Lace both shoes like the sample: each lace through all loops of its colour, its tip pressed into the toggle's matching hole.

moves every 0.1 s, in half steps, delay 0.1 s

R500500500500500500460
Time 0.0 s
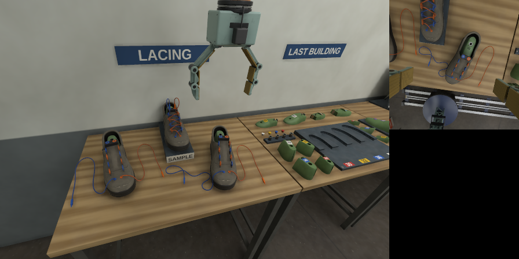C535 R525559389500600500596500529176e546424284

R493512497500502500460
R484530492500504500460
R468556487500506500460
R458578482500506500460
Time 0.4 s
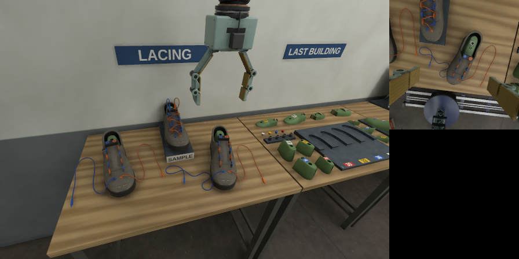C535 R523563388500600500596500528148e545424285

R449596478500508500460
R444606473500510500460
R440610472502512501460
R440608474502512501460
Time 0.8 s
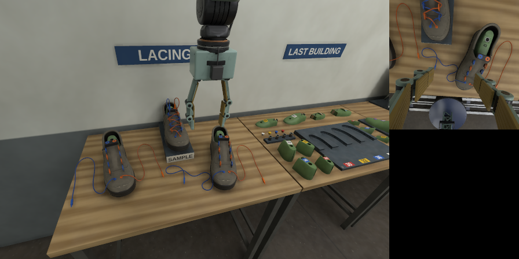C535 R510587382501600499598499520083e536431292

R442608473501510503460
R441612474501510503466
R449608476501510503500
R458600480501508503500
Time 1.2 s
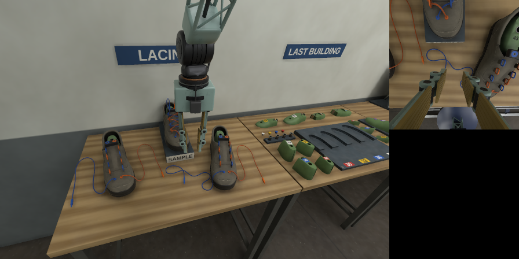C535 R498610376501600499599499512034e525441300

R473592487
R482586491501502503500
R491572496
R496552498502502501500
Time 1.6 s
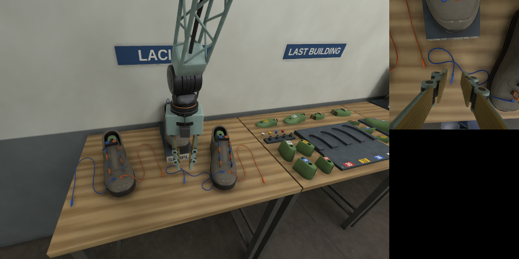C535 R494627374501600499600499509034e520448307

R500528500
R500512500
hold
hold
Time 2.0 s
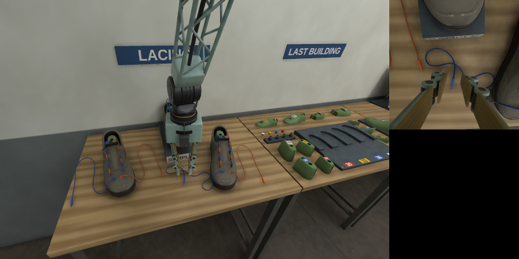C535 R493633374500600500600500509034e518453310

R500502500500500500485
R501518498500504500500
R503532499500508500500
R502534501500508500500
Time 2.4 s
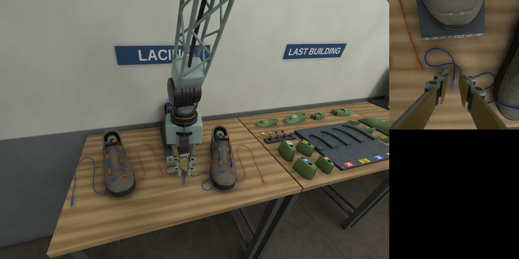C535 R493635374500600500600500507019e518453311

R502524501
R500512500
R498512499499500502481
R500510500499500502500
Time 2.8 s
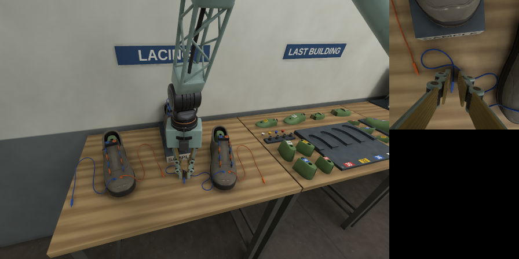C535 R494638374501600500600499504019e517456313

hold
R498510499
hold
hold
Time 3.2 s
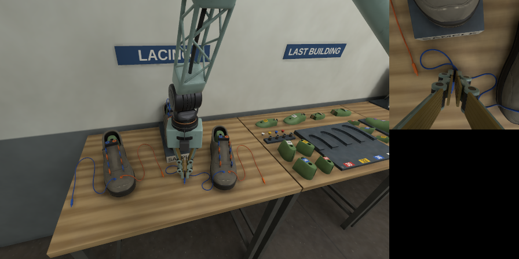C535 R494638374500600500600500504005e518456313

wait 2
R499484493499496502500
R503460484499488502500
R516444457498468499500
R529444430499446497500
